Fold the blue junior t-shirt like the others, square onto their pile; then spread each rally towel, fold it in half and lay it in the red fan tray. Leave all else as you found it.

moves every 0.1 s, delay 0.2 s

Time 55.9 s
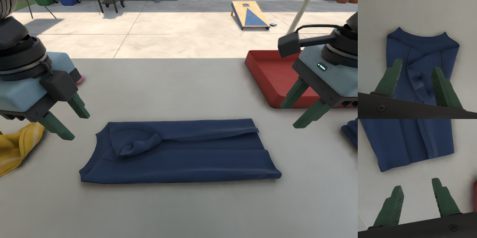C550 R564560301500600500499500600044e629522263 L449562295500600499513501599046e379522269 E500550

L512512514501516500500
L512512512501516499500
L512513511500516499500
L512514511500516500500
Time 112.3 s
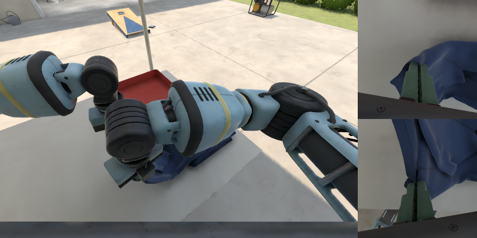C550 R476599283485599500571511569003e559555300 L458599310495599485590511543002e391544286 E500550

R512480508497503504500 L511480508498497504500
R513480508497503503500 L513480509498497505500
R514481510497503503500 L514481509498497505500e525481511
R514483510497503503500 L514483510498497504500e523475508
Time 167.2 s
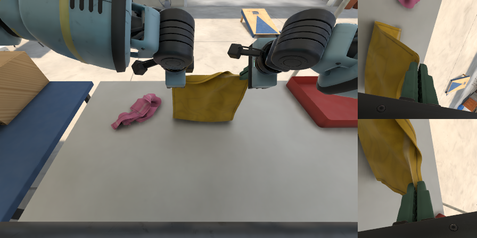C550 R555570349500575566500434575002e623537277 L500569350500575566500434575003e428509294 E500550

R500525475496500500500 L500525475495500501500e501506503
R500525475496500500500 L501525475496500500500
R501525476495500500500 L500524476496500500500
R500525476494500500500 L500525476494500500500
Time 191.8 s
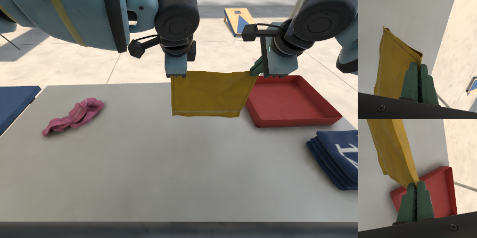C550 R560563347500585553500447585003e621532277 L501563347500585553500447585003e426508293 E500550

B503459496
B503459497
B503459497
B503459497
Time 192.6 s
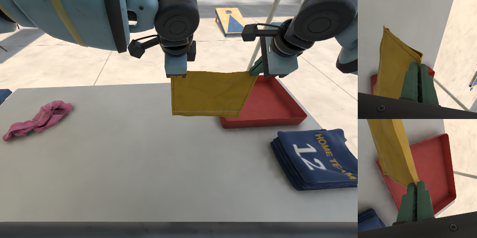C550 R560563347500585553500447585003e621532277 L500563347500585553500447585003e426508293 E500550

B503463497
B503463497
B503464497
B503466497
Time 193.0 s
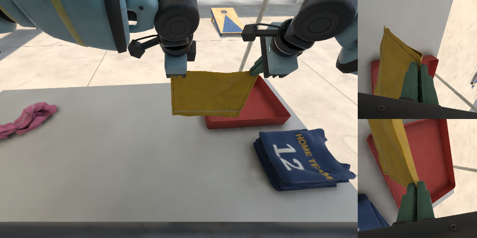C550 R560563347500585553500447585003e621532276 L500563347500585553500447585003e426508293 E500550

B502467498
B502468498
B502469498
B502471497
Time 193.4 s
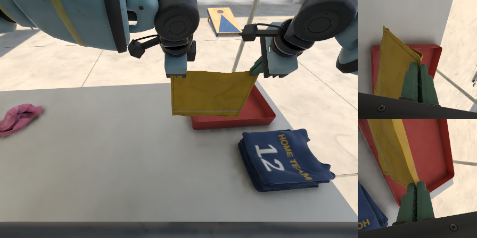C550 R560563347500585553500447585003e621532276 L500563347500585553500447585003e426508293 E500550

B502473497
B502474498
B502476498
B502478498
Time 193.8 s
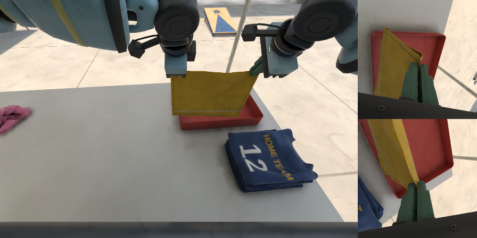C550 R560563347500585553500447585003e623532277 L500563347500585553500447585003e428508293 E500550

B502480498
B501482499
B501483499
B501485499
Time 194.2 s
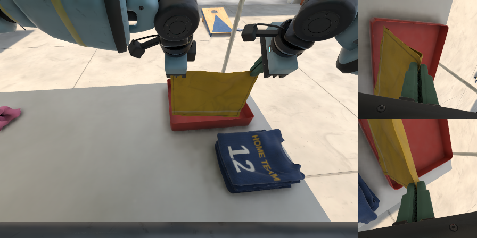C550 R560563347500585553500447585003e622532276 L500563347500585553500447585003e427508293 E500550

B501488499
B501490499
B501492499
B501494500
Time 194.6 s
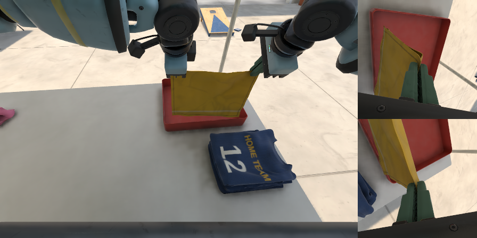C550 R560563347500585553500447585003e622532277 L500563347500585553500447585003e427508293 E500550

B500496500
hold
hold
hold
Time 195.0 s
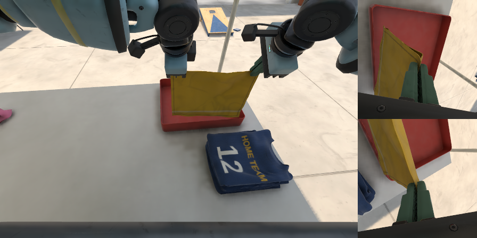C550 R560563347500585553500447585003e623532276 L500563347500585553500447585003e428508293 E500550

hold
hold
hold
hold
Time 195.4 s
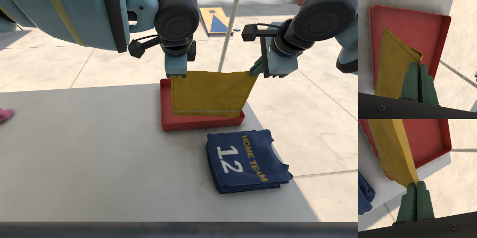C550 R560563347500585553500447585003e623532276 L501563347500585553500447585003e428508293 E500550

R499500503 L499500502
R499500506501500500500 L499500505501500500500
R499500511502499500500 L499500509502499500500
R498500515503499500500 L499500512503499500500
R497501520504499501500 L498501516505499500500
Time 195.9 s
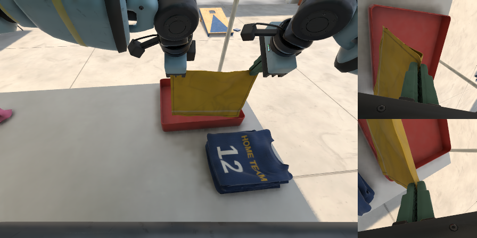C550 R560563348500585553500447585003e622532277 L500563348500585553500447585003e428508293 E500550

R497501525505499501500 L497501520506499500500
R496502528506498500500 L496502524506498500500
R496502530507498500500 L496502526506498501500
R496503531507498500500 L496503527506498501500e506504502
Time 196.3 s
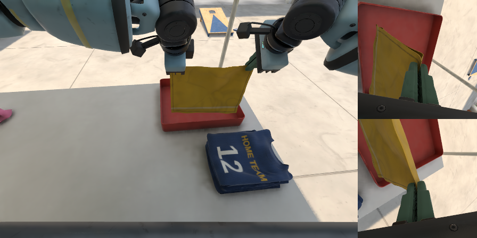C550 R559563357498582558498442582003e620534280 L499563355499581558499442581003e429510294 E500550

R496504531507498501500 L496504526507498500500e508504503
R496505530507498501500 L496504526507498500500
R496505530507498500500e490505508 L496505527507498500500
R496505530507498500500e489503508 L497505527507498500500
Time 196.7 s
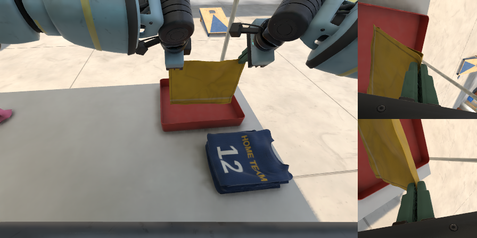C550 R557565370496576565496435576003e616536283 L498564366496576565497435575003e432512295 E500550

R496505530507498501500 L497506526506498500500
R497505530507499501500 L497504527507498500500
R497508529506499501500 L497508527507499500500
R496507529506499501500 L497507527507499501500
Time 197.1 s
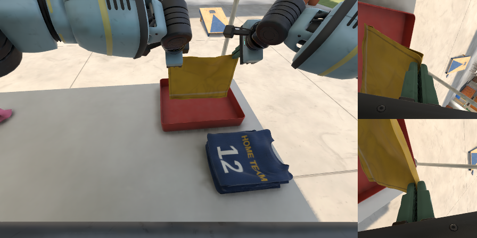C550 R556567383494569572494428569003e611539287 L496567378494569572495428569003e435516297 E500550

R497507529507500501500 L497508528507499501500
R497509528507500500500 L498509528507500500500
R497511528507500500500 L497510527507500500500
R497512528507500501500 L497511527507500501500e514516502
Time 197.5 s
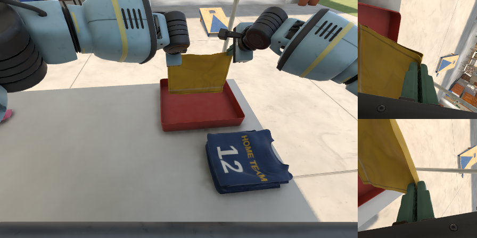C550 R554570394493563577494423563003e604543291 L495570388492563578494422562003e440523299 E500550

R497513527507500501500 L498512527506500501500e519517502
R498512525506500501500 L498512526506501500500
R498513522505500501500 L498512524506501500500
R498509519505501501500 L497509520505500501500
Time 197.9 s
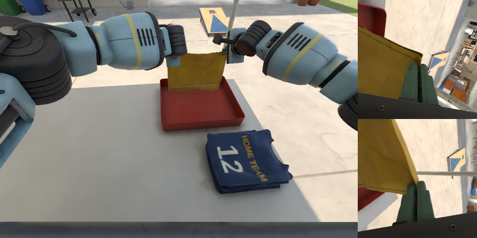C550 R553575408492554584495416554003e596547295 L494575401492554584495416554003e447530300 E500550

R498508514504501500500 L499508514504500500500
R499505510503500500500 L500505510503500500500
R500504506 L499504506
R500502503501500500500 L500501503501500500500
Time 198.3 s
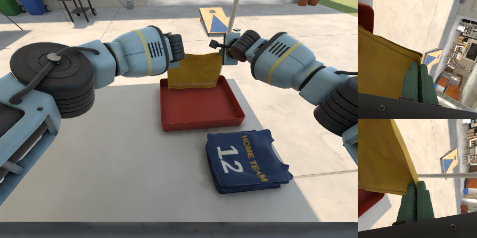C550 R552579416492548587496413548003e588551297 L493579410492548587496412548003e453538300 E500550

hold
hold
L500500500
hold
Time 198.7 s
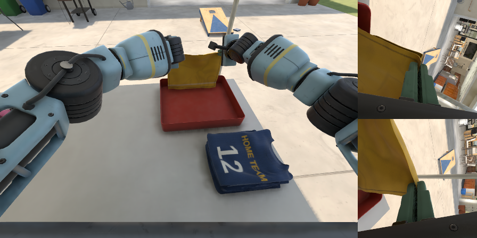C550 R552581417492547588495412547003e586552298 L493580412492547588496412547003e455541300 E500550

hold
hold
hold
hold
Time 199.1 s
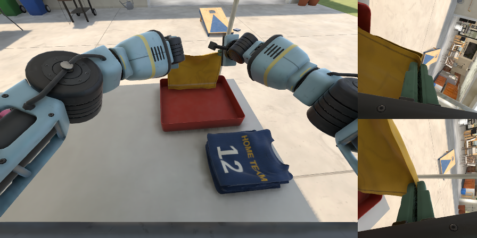C550 R552581417492547588495412547003e586552298 L493580412492547588496412547003e455541300 E500550

hold
hold
hold
hold
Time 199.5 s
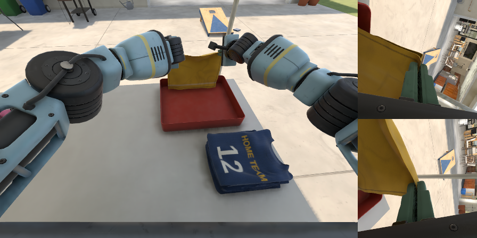C550 R552581417492547588495412547003e586552298 L493580412492547588496412547003e455541300 E500550

hold
hold
hold
hold
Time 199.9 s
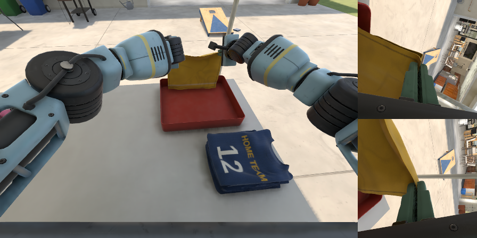C550 R552581417492547588495412547003e586552298 L493580412492547588496412547003e455541300 E500550

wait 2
R500501498 L500501499
R500503497499500500500 L500503497499500500500
R501505495 L501505495
R501507492498500500500e508499498 L501506492498500500500
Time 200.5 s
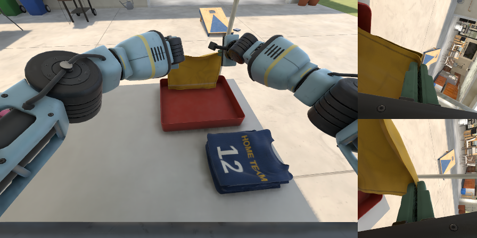C550 R552581417492547588495412547003e587552298 L493581411492547588496412547003e455541300 E500550

R502509489497500500500 L501509490497500500500
R502510488497500500500 L501511487497500500500
R501515485495500499500 L502515484496500500500
R502516483494500499500 L502516483494500499500
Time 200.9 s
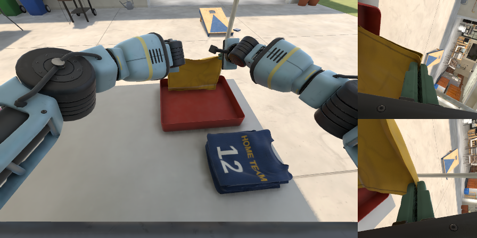C550 R553584413492550586495413550003e590552297 L493584408492550586495413550003e452540301 E500550

R502517481493500499500 L502517482492500499500
R502519480492500499500 L502519481491500499500e494497501
R501519480491500500500 L502520480491500499500
R502520480491500500500 L501520480491500499500
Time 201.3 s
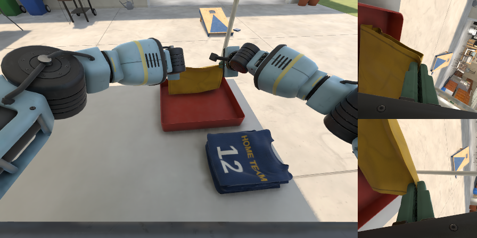C550 R553591406493558581494418558003e595554295 L494591400493558581495419558003e448539301 E500550

R502520480491500499500 L502520480491500499500
R502520480491500499500 L502520480491500499500
R502519481491499499500 L502519481491500499500
R502519481490499499500e505499498 L502519481491500499500
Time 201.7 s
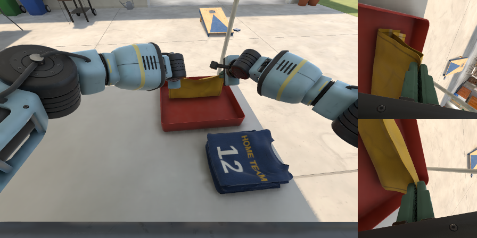C550 R554599398493567574494426567003e600555293 L495599392493567574494426567003e445539302 E500550

R502519481490500499500e504499498 L502520480491500499500
R502518481491500499500e504501498 L502519481491500499500
R502518480490500499500 L502518481490500499500
R502518480489500499500 L502517481489500499500
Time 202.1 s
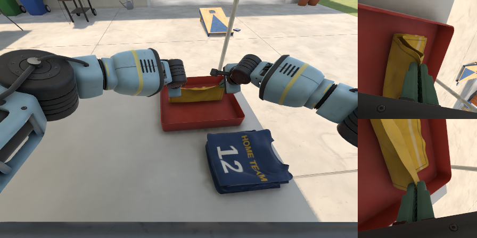C550 R555608389494578563493437577002e602556291 L496608383494577563493436577003e442541302 E500550

R502517481489500499500 L502517481488500499500
R502517481488500498500 L502518481488500499500
R502517481488500498500 L502517481488500499500e502505500
R502516482488500499500 L501516481488500499500
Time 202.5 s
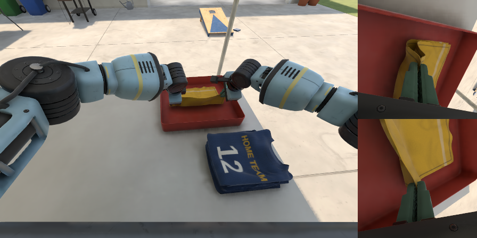C550 R556615380495586550492450586002e603557291 L497615375496587550492450586003e441543302 E500550

R502515482488500499500 L502515482488500499500
R501514483488500499500 L502515483488500499500
R501514483488500499500 L502513484488500499500
R502513484489500499500 L501513484488500499500
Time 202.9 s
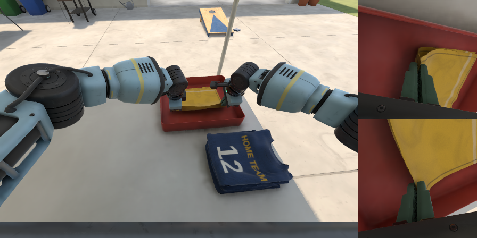C550 R557622372497594534491466594002e602558291 L497622367497594534491466594003e442547302 E500550

R501511486490500499500 L502510486490500499500
R501508489491500499500 L501508488492500499500
R501506491493500499500 L501506491493500499500
R501504493494500499500 L501505494494500499500
